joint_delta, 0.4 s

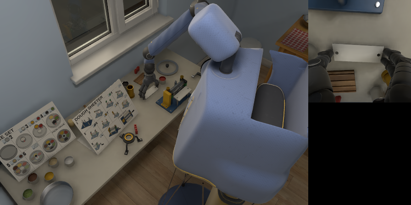R joints 70 67 -116 95 -45 -11 47, 562 -579 19, 1 1 -100, 37 93 1, 140, tips 0 -87 176, 15 76 177, -15 76 177. Torso joints 911. Base. Camera 46 692 1523, 23 -60 -77, -93 -35 0

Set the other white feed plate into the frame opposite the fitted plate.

R501501501504493494503484t500510502i500491502m500490502 B500500500
